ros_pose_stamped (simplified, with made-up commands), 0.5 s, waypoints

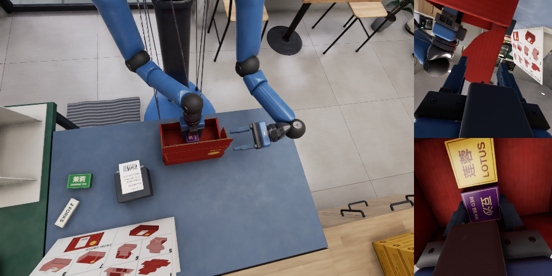R 433 6 26, 17 0 -99, -1 -100 0, 56. L 523 152 165, -2 -97 -24, 99 1 -11, 56. Base. Camera 710 -69 843, -29 16 -94, 18 98 11
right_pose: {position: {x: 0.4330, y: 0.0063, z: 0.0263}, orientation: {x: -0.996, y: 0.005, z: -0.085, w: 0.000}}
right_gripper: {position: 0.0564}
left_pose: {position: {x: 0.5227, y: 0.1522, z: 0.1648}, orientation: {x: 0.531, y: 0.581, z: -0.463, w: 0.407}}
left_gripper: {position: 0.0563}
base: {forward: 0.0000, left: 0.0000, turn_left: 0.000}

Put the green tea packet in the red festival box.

right_pose: {position: {x: 0.4316, y: 0.0060, z: 0.0376}, orientation: {x: -0.996, y: 0.007, z: -0.087, w: 0.000}}
right_gripper: {position: 0.0684}
left_pose: {position: {x: 0.5227, y: 0.1521, z: 0.1648}, orientation: {x: 0.531, y: 0.581, z: -0.463, w: 0.407}}
base: {forward: 0.0000, left: -0.0001, turn_left: 0.000}
